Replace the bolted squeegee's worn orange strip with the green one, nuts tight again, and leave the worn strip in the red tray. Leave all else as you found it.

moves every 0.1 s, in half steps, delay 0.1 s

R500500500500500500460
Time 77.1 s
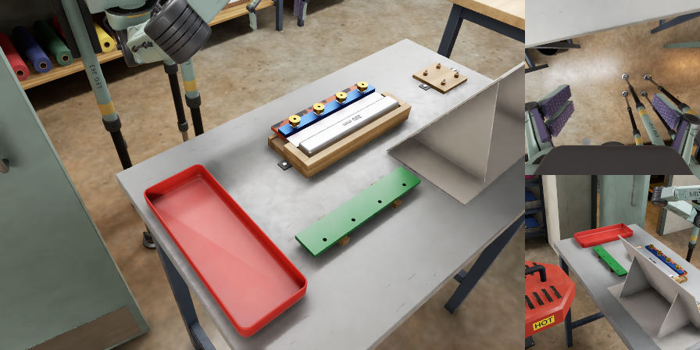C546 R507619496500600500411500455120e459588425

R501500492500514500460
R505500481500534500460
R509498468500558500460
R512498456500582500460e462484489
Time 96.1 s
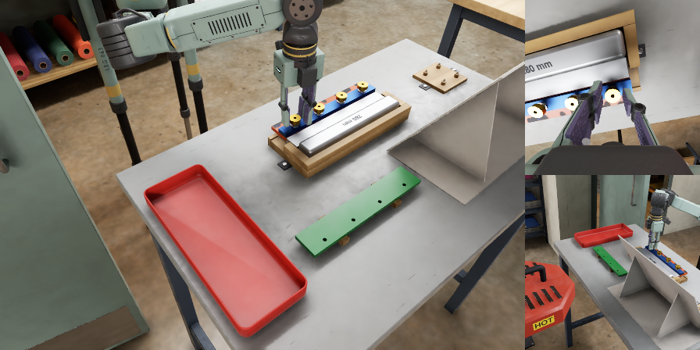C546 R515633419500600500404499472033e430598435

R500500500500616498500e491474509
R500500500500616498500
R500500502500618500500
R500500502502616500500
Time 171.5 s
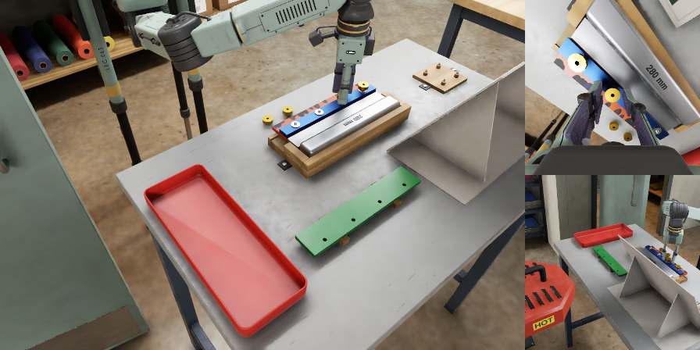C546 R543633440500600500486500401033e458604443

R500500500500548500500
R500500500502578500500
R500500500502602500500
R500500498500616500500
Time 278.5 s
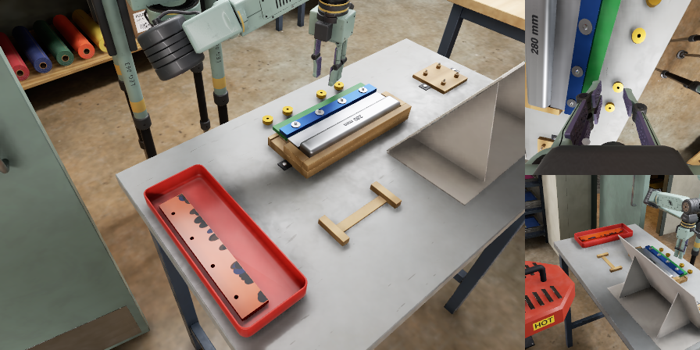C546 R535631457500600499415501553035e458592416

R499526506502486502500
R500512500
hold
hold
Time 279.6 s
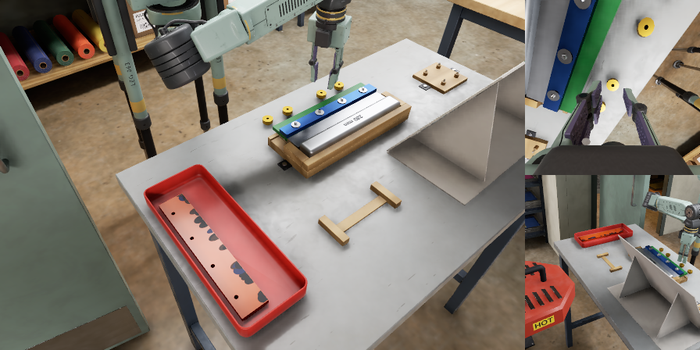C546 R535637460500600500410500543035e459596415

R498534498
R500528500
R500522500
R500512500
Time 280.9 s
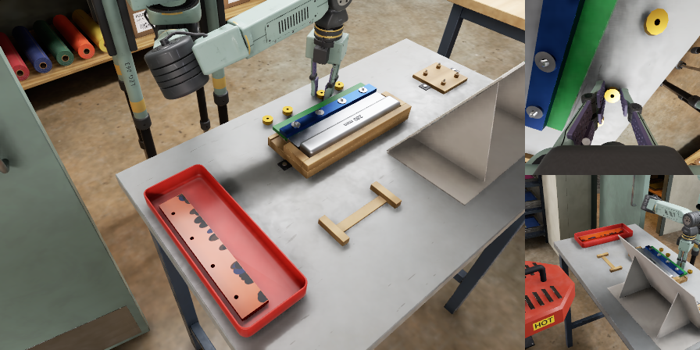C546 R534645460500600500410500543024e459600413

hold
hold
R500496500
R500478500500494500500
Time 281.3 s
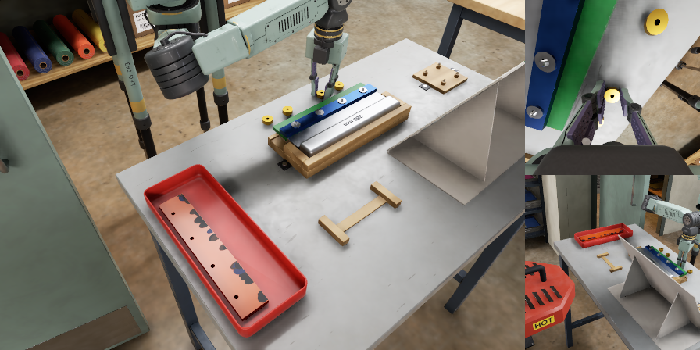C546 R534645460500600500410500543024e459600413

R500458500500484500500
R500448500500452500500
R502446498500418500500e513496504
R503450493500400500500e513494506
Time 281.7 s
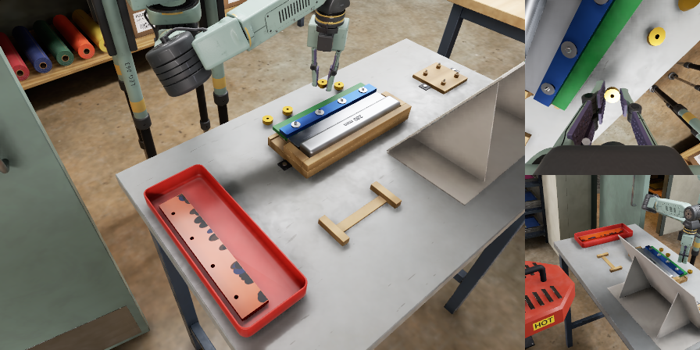C546 R534636460500600500401500517023e460599414

R508456489500394500500e507482509
R521474475500392500500e515500504
R530492459498392500500e528528496
R537504452498390500500e522522497
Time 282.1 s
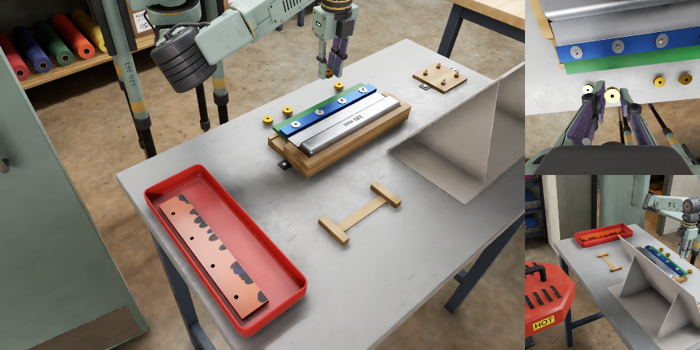C546 R537628456500600501419500442023e462598415

R537504452498394500500e516508502
R534502455500398498500e511496504
R532504457500404498500e501480508
R525502466498424498500e499482506
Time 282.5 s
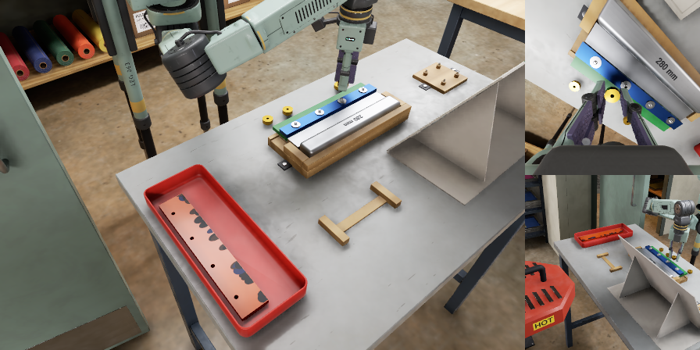C546 R545629445500600501484501401023e466601415

R517500477498448498500e507498503
R508500489500472500500e508504501
R503500495500490500500
R500500500
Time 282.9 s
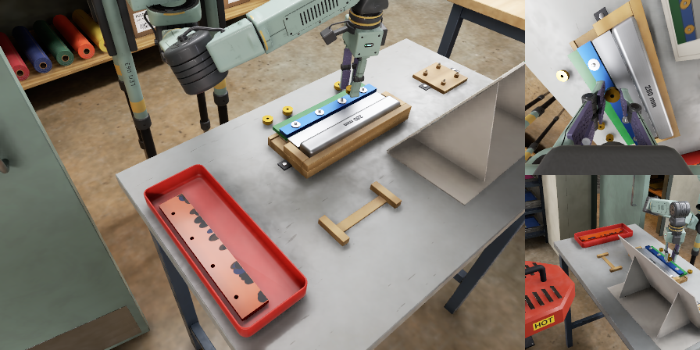C546 R548629441500600500517501402023e467599416

hold
hold
hold
hold
R490502498
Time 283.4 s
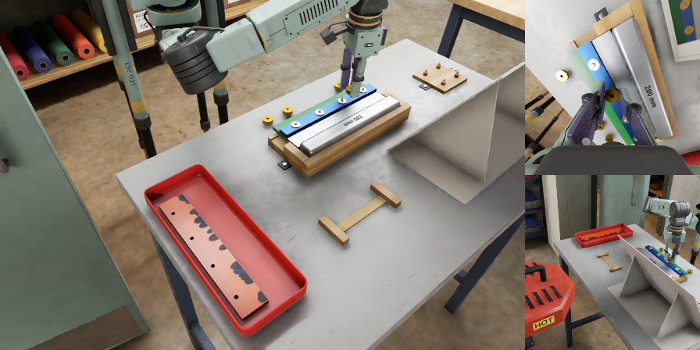C546 R548629441500600500517500402023e467599416

R479506497
R477506495
R481506497
R490510498
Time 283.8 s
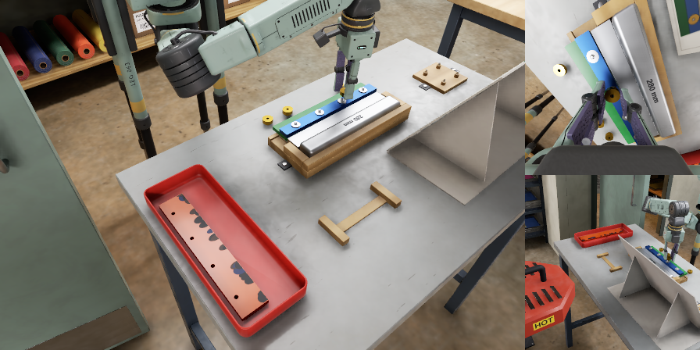C546 R544630440500600500517500402023e464600415

R498514500
R500510500
hold
hold
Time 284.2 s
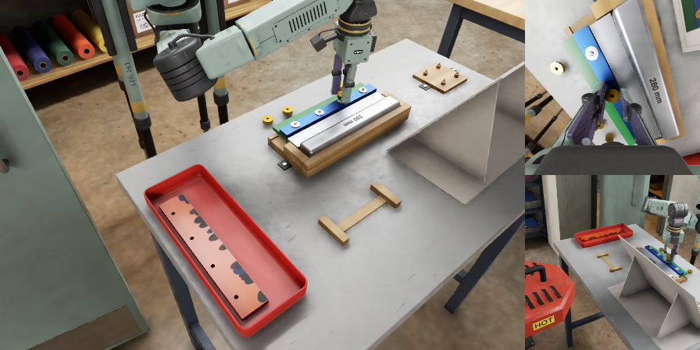C546 R544633440500600500517500402023e462601414

R500502500500522500500
R500502500500550500500
R500502500500580500500
R500502500500604500500
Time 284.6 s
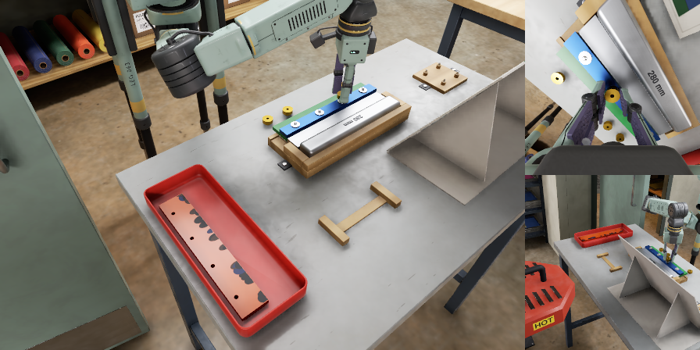C546 R544633440500600500491500400023e462600414

R500502500500612500500
R502502500500614500500
R502502500500614500500
R502502500500616500500e495482507
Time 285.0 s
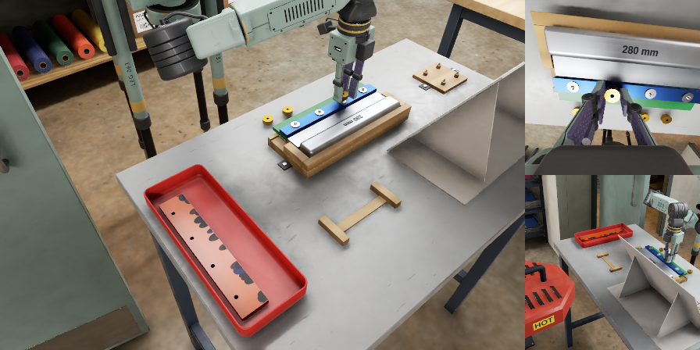C546 R544633440500600500419500441023e459593416

R502502500500614500500e502504498
R502502500500616500500e502502500
R502502500500618500500e504504499
R504502499500618500500e500496502
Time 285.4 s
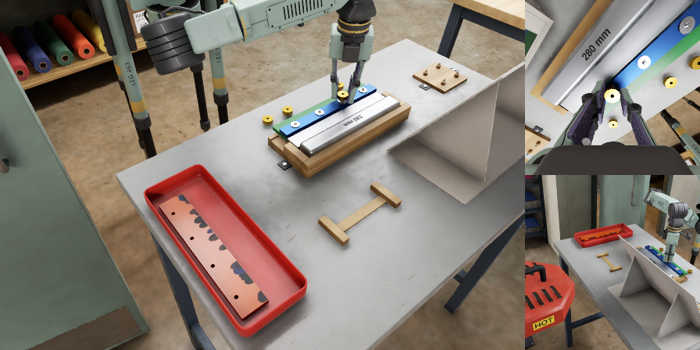C546 R543633440500600500403500525023e458590417

R504502499500614500500e502500500
R504502499500614500500e502502500
R504502499500616500500e502502500
R504502499500614500500e502506498
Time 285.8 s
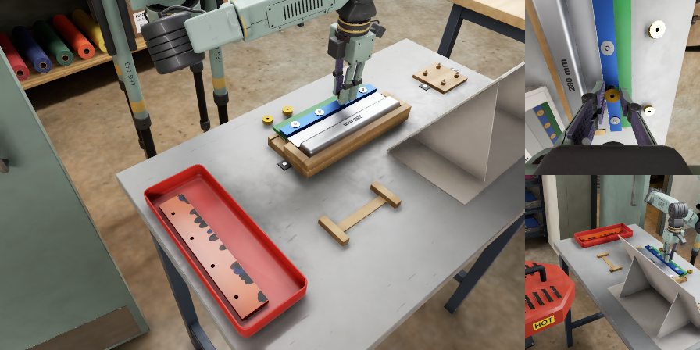C546 R543633440500600500457500590023e458590417

R504502499500616500500e500500500
R504502497500616500500e500500500
R504502497500616498500e498498500
R504502497500618498500e500504498
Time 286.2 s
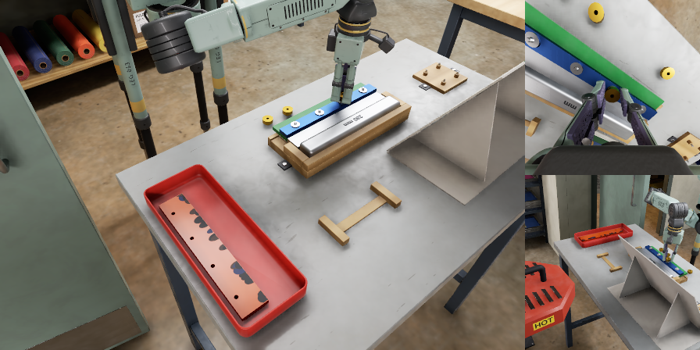C546 R543633440499600500542500591023e458590418

R504502497500618500500e500500500
R504502497500614500500e502504498
R502502498498618500500e500506498
R502502498498616500500e500502500
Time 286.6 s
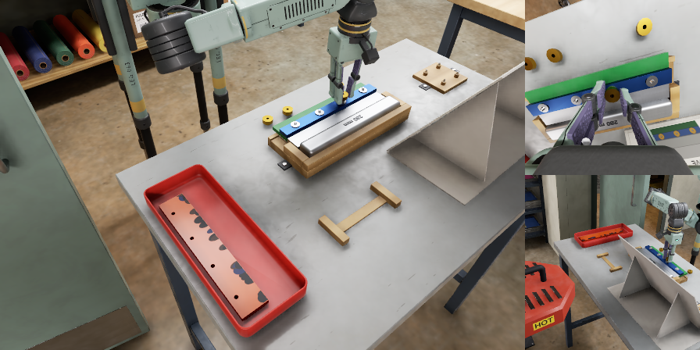C546 R544633440500600500597500525023e458590417

R502502498500616500500e498498500
R502502498500618500500e498496500
R502502498498618500500
R502502498498606500500e490470516
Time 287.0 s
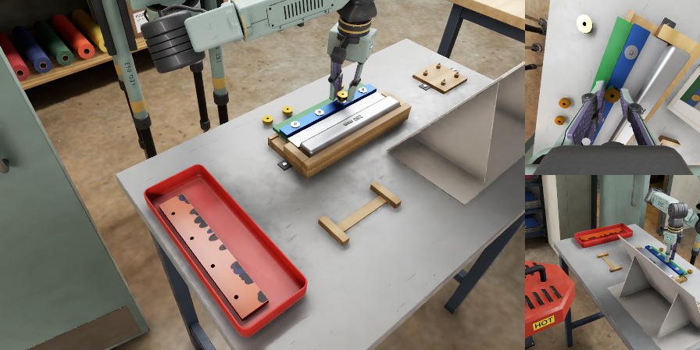C546 R544633440500600500581500441023e458590418

R502502498500566500500
R502502498500524500500
hold
hold
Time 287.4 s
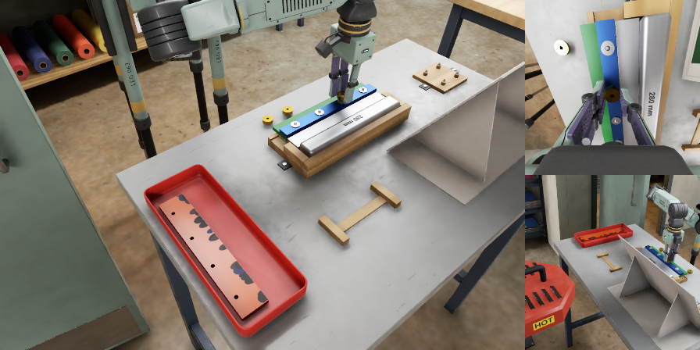C546 R544633440500600500551500414023e457586420

R502502498500498500510
R502502498500498500509
hold
hold
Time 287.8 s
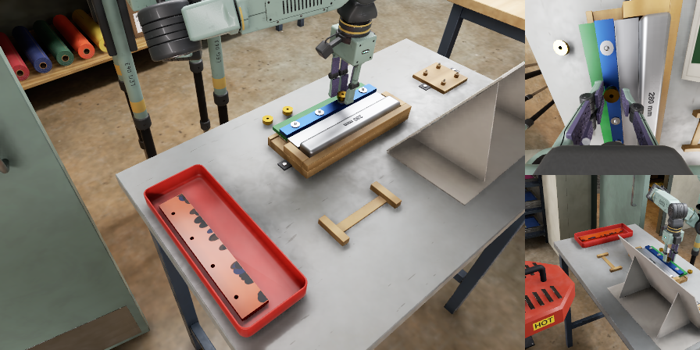C546 R544633440500600500551500414032e457586420

R500498502500496500500
R500500502500476500500
R500500500500452498500
R500500500500422498500
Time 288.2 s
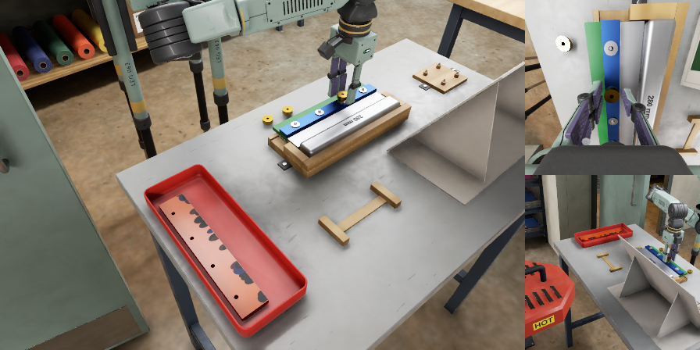C546 R544633440500600500562500421033e457586419

R498500500500398500500
R500500500498384500500
R500500500498384500500e520542485
R500500500500386500500
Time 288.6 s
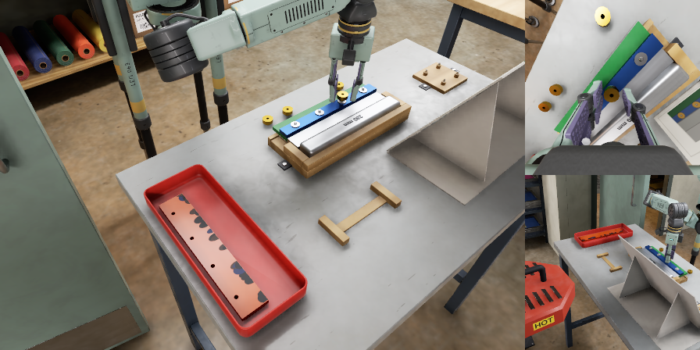C546 R544633440500600500599500486033e459593416

R500502500500382500500e509522493
R500500500498386500500e504506499
R500500500498386500500e500496502
R500500500500384500500e500500500
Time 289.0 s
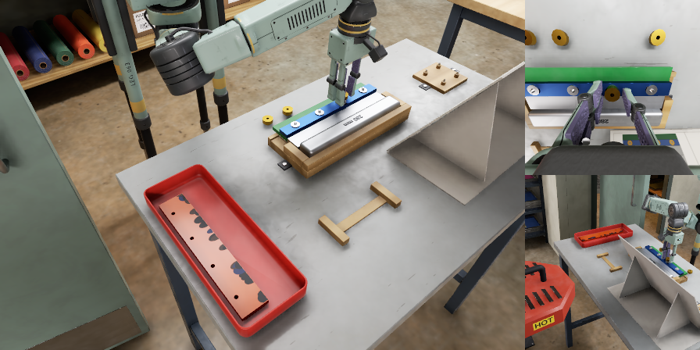C546 R544633440500600500573500568033e461599414

R500500500500386500500e498498500
R500500500500384500500e500500500
R500500500500382500500e504508497
R500500500500384500500e502502500
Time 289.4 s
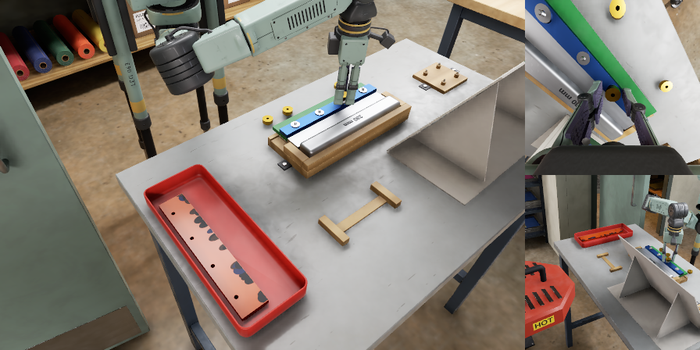C546 R544633440500600500494500600033e461599415

R500500500500384500500e500500500
R500500500500382500500e498496500
R500500500500384500500e500500500
R500500500500384500500e500496502
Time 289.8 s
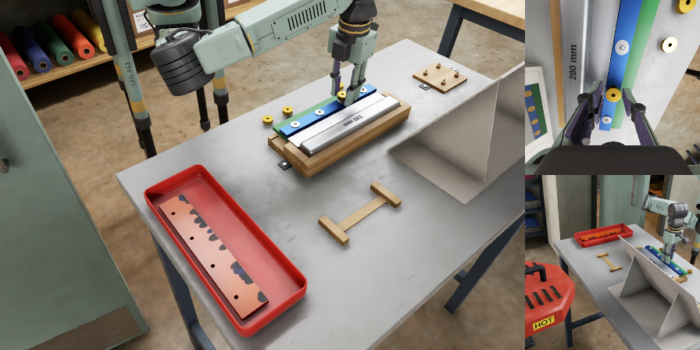C546 R544633440500600500419500559033e461599414

R500500500500386500500e500500500
R500500500500382500500e498498500
R500500500500382500500e500500500
R500500498498386500500e498498500
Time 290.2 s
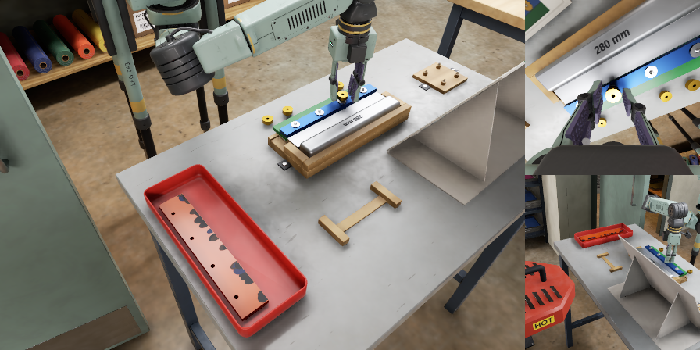C546 R544633440500600500403500475033e461599414

R500500500500386500500
R500500500500382500500e500500500
R500500500500384500500
R498498500500382500500e507518495
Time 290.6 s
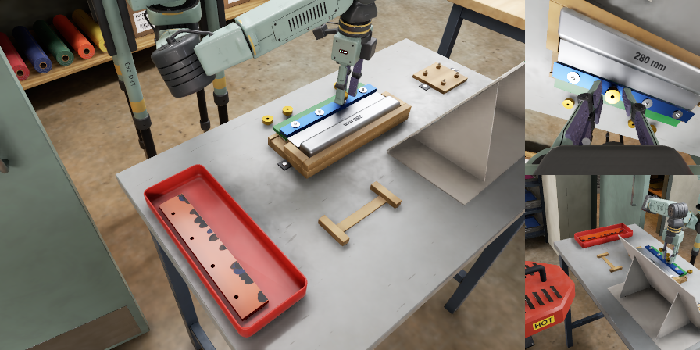C546 R544633440500600500457500410033e462600414

R500500500500392500500e503516495
R502500500500432500500
R500500502500478500500
hold
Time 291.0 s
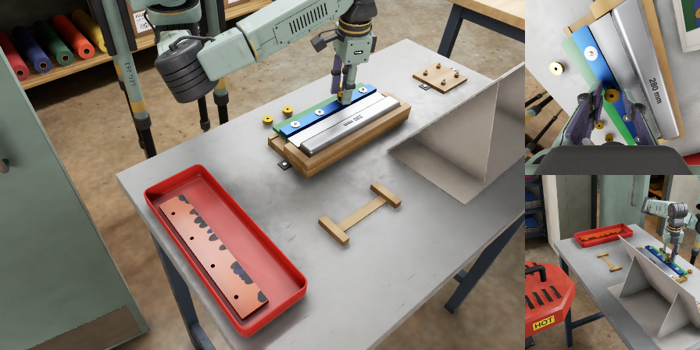C546 R544633440500600500518500402033e463602414

hold
R500500500500500500482
hold
hold
hold
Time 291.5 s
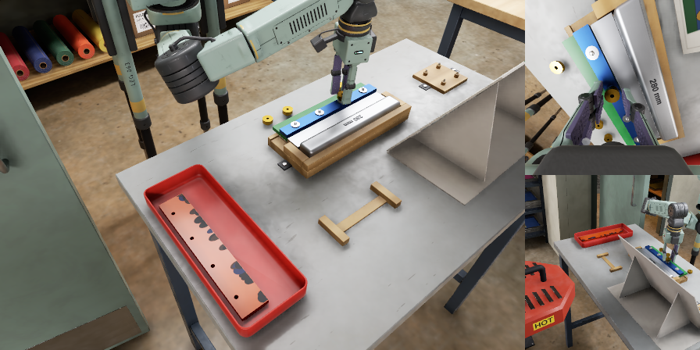C546 R544633440500600500519500402028e463603414

hold
hold
hold
hold
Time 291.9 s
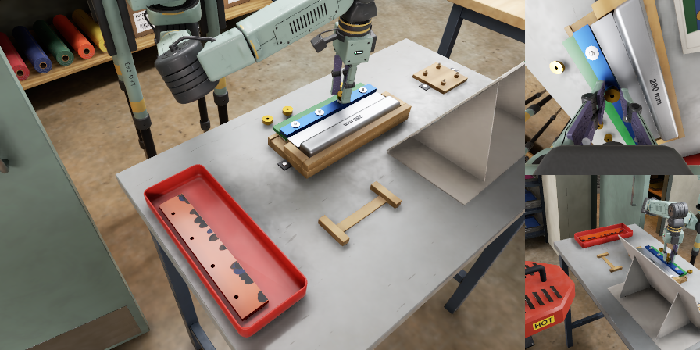C546 R544633440500600500519500402024e463603414

R500500500500504500500
R500500500500524500500
R500500500500548500500
R500500500500580500500e487468508
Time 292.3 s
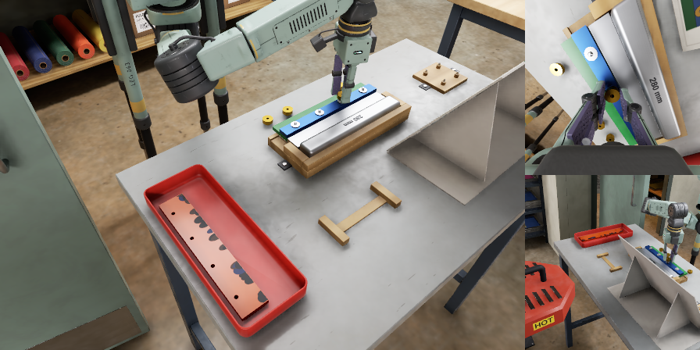C546 R544633440500600500512500401023e463602414

R500500500500604500500
R500500500500614500500
R500500500500614500500
R502500500500614500500
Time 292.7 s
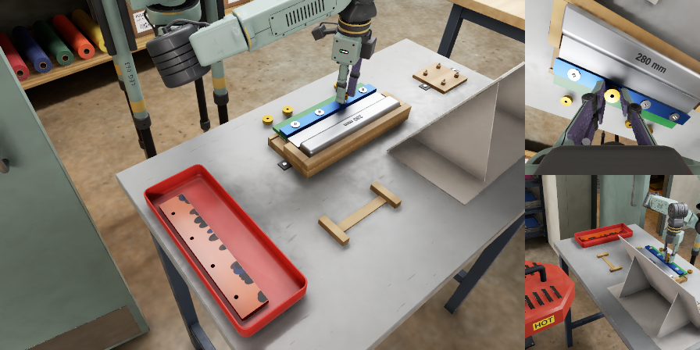C546 R544633440500600500443500418023e459595416

R502500500500618500500e495482509
R502500500500618500500e500498502
R502500500500616500500e502500500
R502500502500616500500e504506497
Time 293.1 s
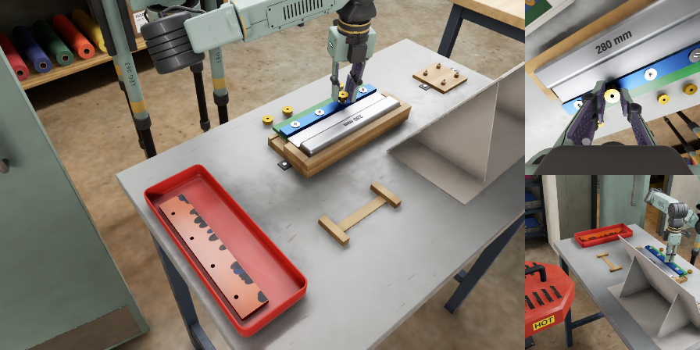C546 R543633440500600500400500491023e458590418

R504500499500616500500e502500500
R504500499500614500500e504504499
R504500499500618500500e502502500
R504500499500618500500e502502500
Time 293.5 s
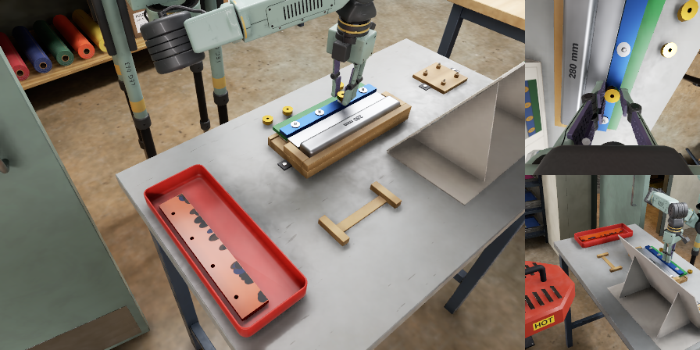C546 R543633440500600500429500571023e458591417

R504500499500616498500e500496502
R504500499500614498500e500500500
R504500497500616500500e502504498
R504500497500616500500e500500500
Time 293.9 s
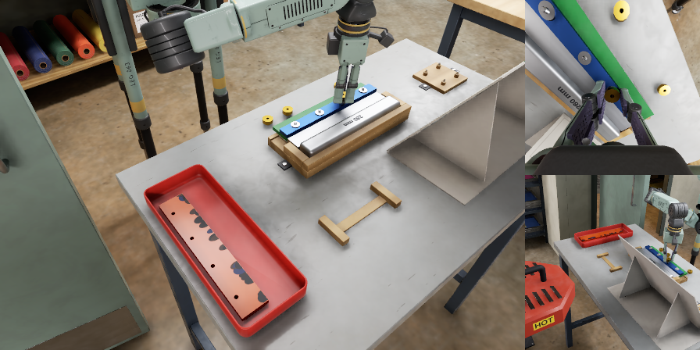C546 R543633440500600500510500599023e458590418

R504500497500618498500e502504498
R504500497498616498500e500502500
R504500497498616500500e502504500
R502500498500616500500e498496502
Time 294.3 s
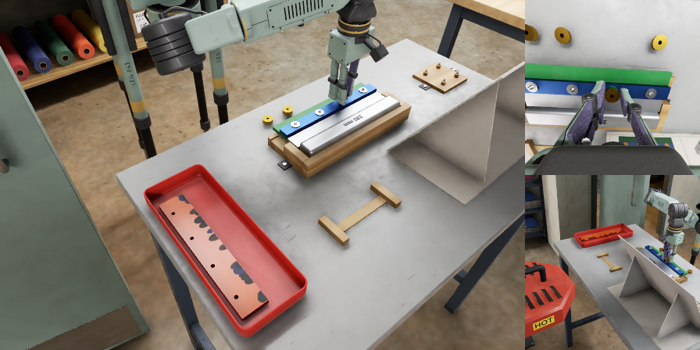C546 R543633441500600500583500556023e458590417

R501500496500618500500e500498500
R502500498498620500500e502500500
R502500498498616500500e500500500
R502500498500614500500
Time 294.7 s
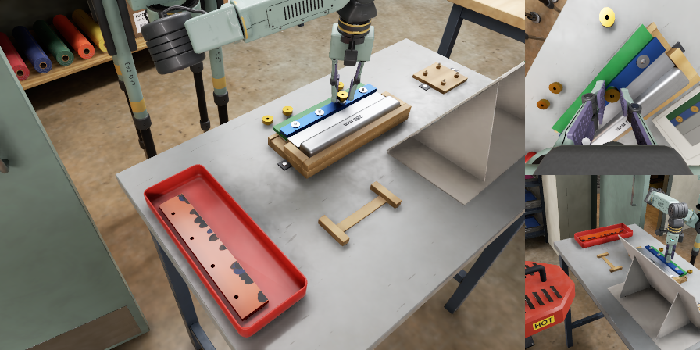C546 R544633440500600500596500471023e458590417

R500500498500608500500
R500500498500568500500
R500500498500524500500e500496502
hold
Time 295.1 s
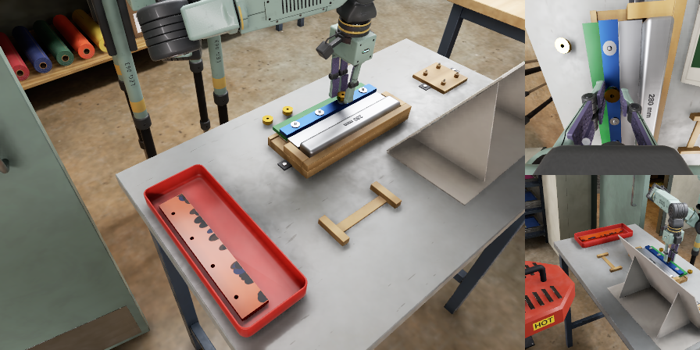C546 R544633440500600500553500415023e456585420

hold
R500500498500500500510
R500500498500500500509
hold
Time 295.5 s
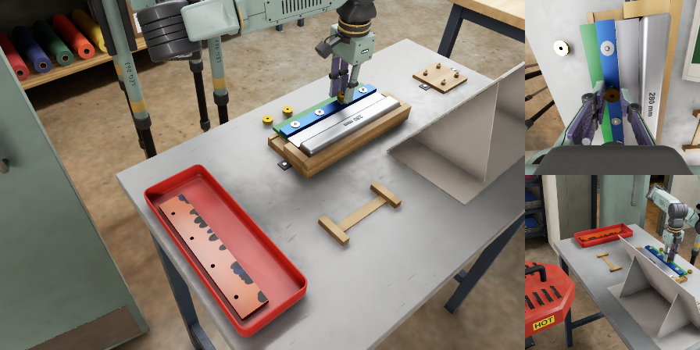C546 R544633440500600500551500414024e456586420

hold
R500500502500496500500
R500500502500476500500
R500500500500452500500
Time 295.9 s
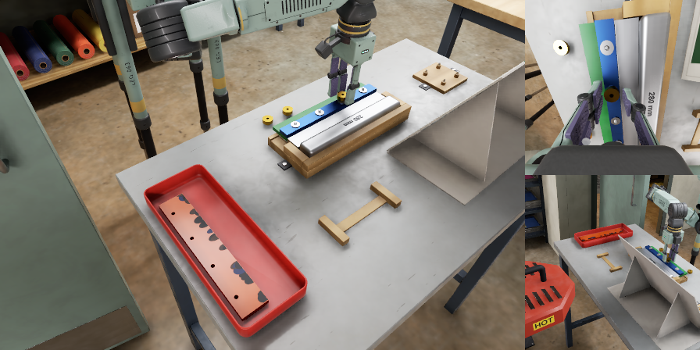C546 R544633440500600500552500415033e456586420

R500500500498422500500
R500500500498394500500
R502500500500384500500e517546481
R502500500500384500500
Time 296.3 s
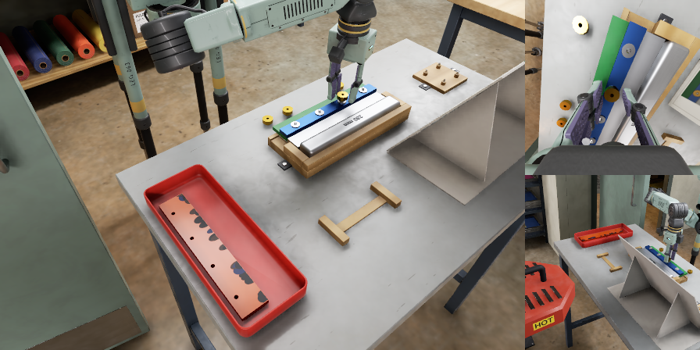C546 R544633440500600500589500455033e458591417

R500500500500386500500
R498500502500384500500e509520495
R500500500500384500500e504506499
R500500500498386500500e500498502
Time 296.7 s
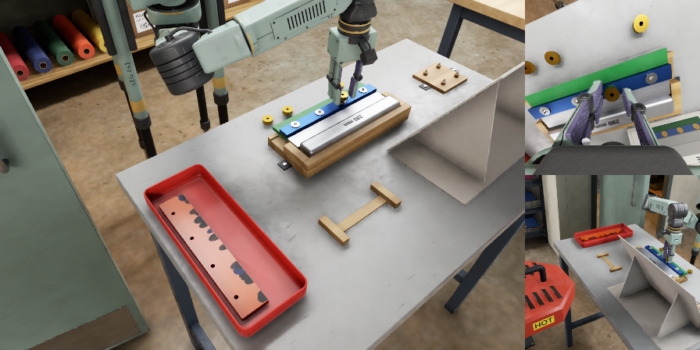C546 R544633440500600500591500541033e461599414

R500500500498386500500e500500500
R500500500500384500500e500498500
R500500500500384500500e500500500
R500502500500386500500e498498500
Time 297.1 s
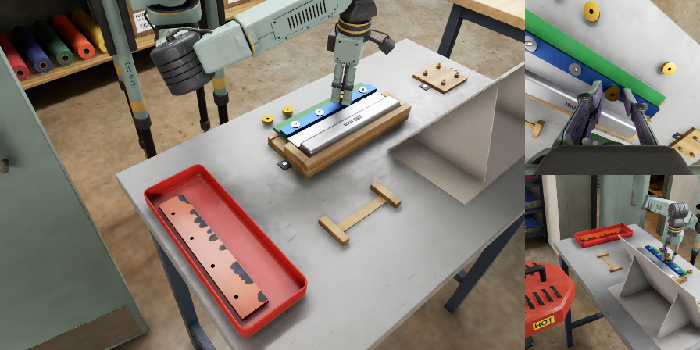C546 R544633440500600500526500596033e461599414

R500500500500386500500e500500500
R500500500500384500500e502506498
R500500500500384500500e500502500
R500500500500384500500e500502500
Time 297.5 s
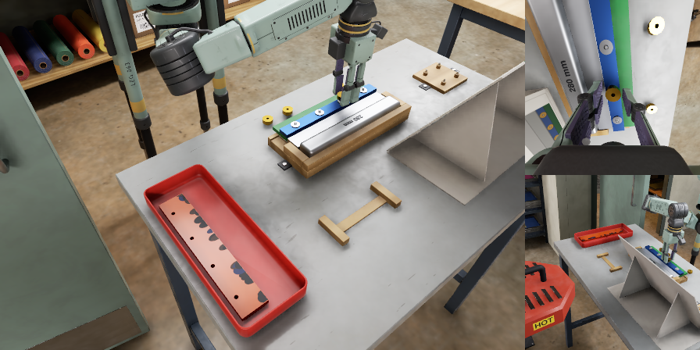C546 R544633440500600500442500582033e461599414

R500500500500384500500e498498500
R500500500500382500500e500500500
R500500500500384500500e500498500
R500500500500384500500e500500500
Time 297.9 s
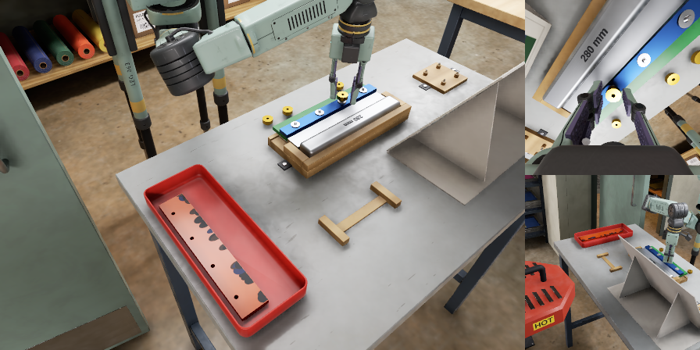C546 R544633440500600500400500508033e461599414

R500500500500384500500e498496500
R500500500500384500500e500500500
R500500498498382500500e498498500
R500500500498382500500
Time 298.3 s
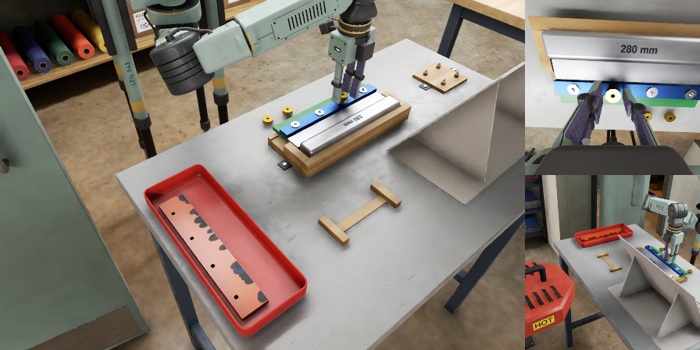C546 R544633440500600500430500429033e461599414

R500500500500386500500
R500500500500394500500e500506498
R500500500500434500500e493482505
R500500500500478500500
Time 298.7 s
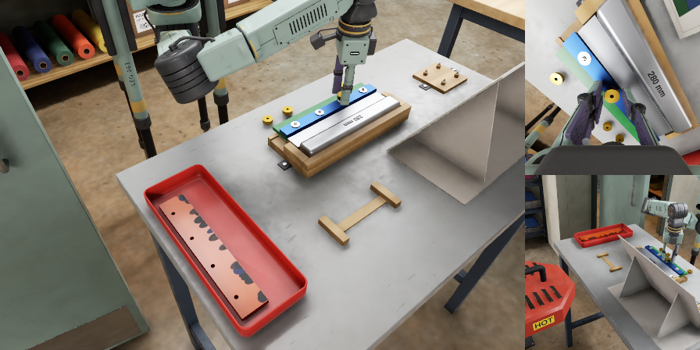C546 R544633440500600500509500400033e462602414

R500500500500496500500
R500500500
R500500500500500500482
R500500500
